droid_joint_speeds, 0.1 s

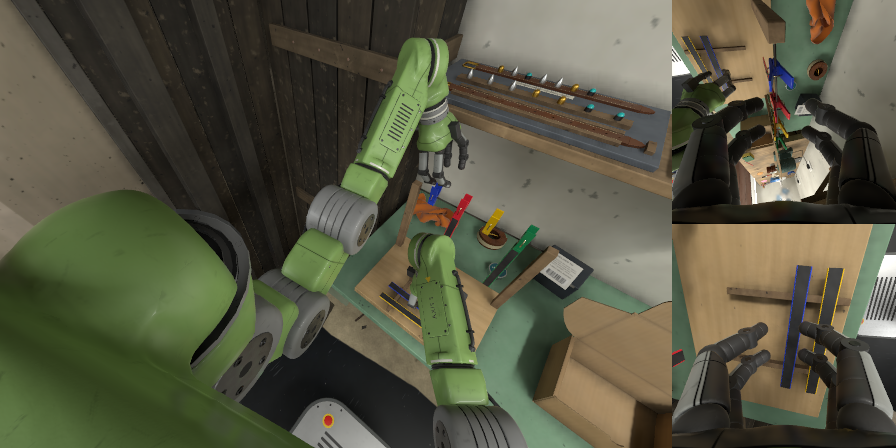R joints -37 -2 66 35 128 117 -6, 507 44 86, 17 -13 -98, -98 -4 -17, 34, tips 18 -25 147, 18 25 147, -18 25 147, -18 -25 147. L joints 5 34 63 31 143 152 -62, 658 143 383, 21 -39 -89, 96 -7 26, 46, tips 19 31 147, 18 -31 147, -18 -30 147, -18 31 147. Torso joints 745. Base. Camera 103 41 788, 51 40 -76, 61 -79 -1

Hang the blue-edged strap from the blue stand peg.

[0.17, 0.13, -0.22, 0.02, 0.45, -0.03, 0.21, 0.73, 0.000, 0.000, 0.000, 0.000, 0.000, 0.000, 0.000, 0.000, 0.000, 0.000, 0.000, 0.000, 0.07, -0.05, -0.01, 0.05, 0.02, -0.04, -0.03, 0.64, 0.000, 0.000, 0.000, 0.000, 0.000, 0.000, 0.000, 0.000, 0.000, 0.000, 0.000, 0.000, 0.001, 0.000, 0.000, 0.00]
